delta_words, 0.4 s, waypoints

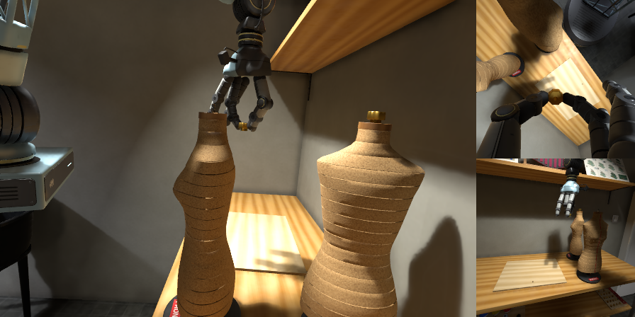R 19 20 658, 0 100 0, -73 0 68, 21, tips 0 -24 175, 30 95 176, 0 21 178, -30 96 176. Camera 449, 1 17 98, 100 -7 0

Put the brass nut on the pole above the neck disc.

R left 40 up 68 near 95 ccw 7 tipleft 1 close 14t500518493i500500500m500473488r500501500
